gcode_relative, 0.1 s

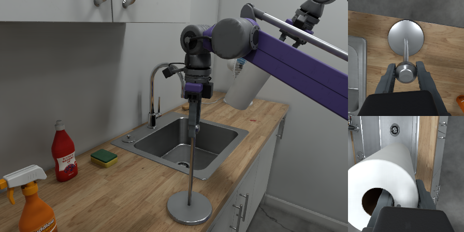R 434 -211 423, 44 -3 -90, -89 7 -44, 29. L 550 82 271, 0 0 -100, -24 97 0, 31. Camera 264 631 553, 50 -78 -37, -84 -55 3

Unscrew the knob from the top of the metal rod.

T1 G91 G1 X0.0 Y0.0 Z0.0 A0.0 B0.0 C0.0 S26.0
T2 G91 G1 X-0.7 Y0.7 Z0.1 A0.0 B-0.1 C11.3 S0.1
